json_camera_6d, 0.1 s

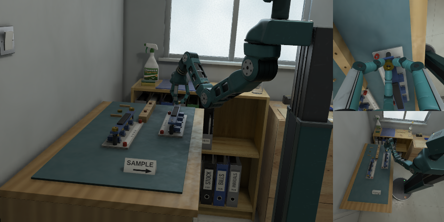R 61 -53 1886, -5 96 27, 64 24 -73, 21, tips 0 -18 152, 17 10 152, -17 10 152. Base. Camera 1409, 5 -96 -27
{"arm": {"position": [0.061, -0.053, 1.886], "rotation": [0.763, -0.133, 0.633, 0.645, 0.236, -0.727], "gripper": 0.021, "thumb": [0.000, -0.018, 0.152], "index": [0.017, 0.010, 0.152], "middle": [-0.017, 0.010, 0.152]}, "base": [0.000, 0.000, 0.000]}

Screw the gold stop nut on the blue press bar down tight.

{"arm": {"position": [0.061, -0.054, 1.885], "rotation": [0.754, -0.137, 0.643, 0.655, 0.233, -0.718], "gripper": 0.008, "thumb": [0.000, -0.018, 0.152], "index": [0.016, 0.009, 0.151], "middle": [-0.016, 0.009, 0.151]}, "base": [0.000, 0.000, 0.000]}
